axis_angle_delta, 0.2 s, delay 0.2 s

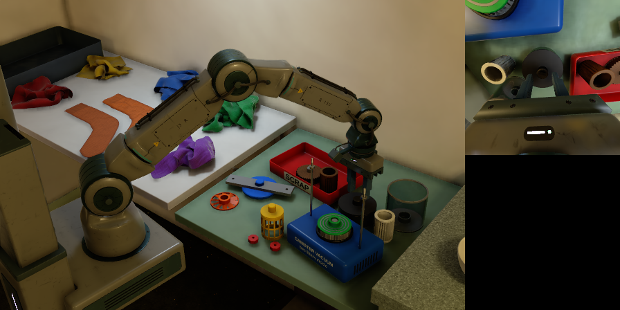R 618 -302 863, 0 -1 -100, 7 100 -1, 39. Base. Camera -426 -1059 1792, 54 65 -54, 75 -66 -5

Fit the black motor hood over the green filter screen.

position: -0.1 -0.1 -2.1
base: 0.0 0.0 0.0
